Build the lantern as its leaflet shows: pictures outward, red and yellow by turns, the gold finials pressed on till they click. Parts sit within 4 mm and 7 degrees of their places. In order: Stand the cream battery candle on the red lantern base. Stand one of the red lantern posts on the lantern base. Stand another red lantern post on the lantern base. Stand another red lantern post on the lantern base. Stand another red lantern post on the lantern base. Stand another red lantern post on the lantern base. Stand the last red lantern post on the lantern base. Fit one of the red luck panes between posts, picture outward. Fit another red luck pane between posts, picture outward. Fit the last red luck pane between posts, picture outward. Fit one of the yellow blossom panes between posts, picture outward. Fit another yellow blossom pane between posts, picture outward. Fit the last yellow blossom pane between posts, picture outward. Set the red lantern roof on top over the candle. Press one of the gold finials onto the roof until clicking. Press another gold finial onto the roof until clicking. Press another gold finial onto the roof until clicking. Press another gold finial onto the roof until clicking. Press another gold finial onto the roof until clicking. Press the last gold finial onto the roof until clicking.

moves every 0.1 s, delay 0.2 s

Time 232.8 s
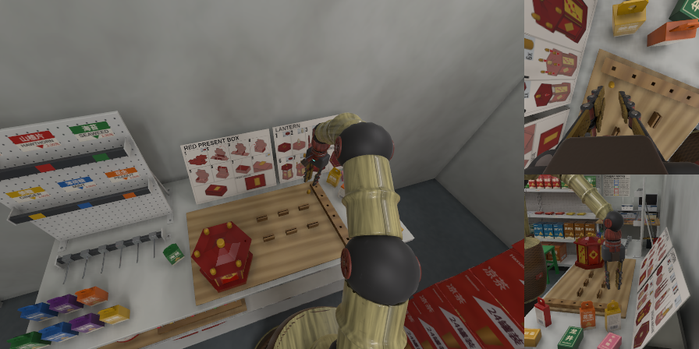C549 R561710426500600499565499424029e556581339

R500515499501501499500
R500506499501501499500
hold
hold
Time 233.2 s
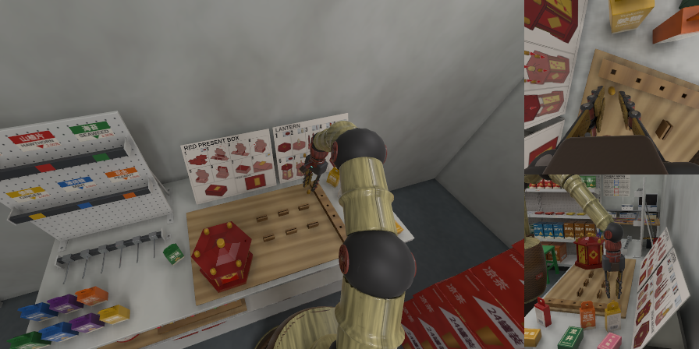C549 R561718426500600500563500422029e556585342

hold
hold
hold
R500505500
R500512500
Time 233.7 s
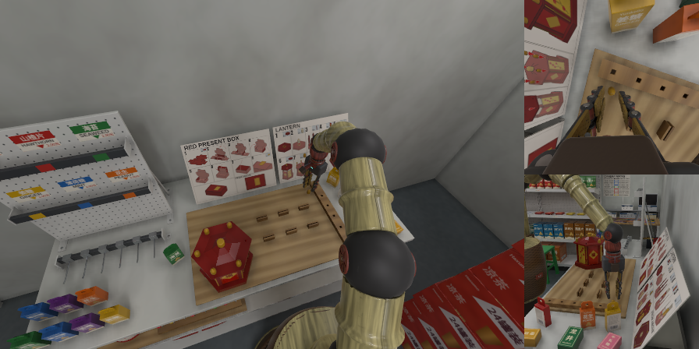C549 R561718426500600500563500422029e556585342

R500516499
R500515499
R500510499
R500505499
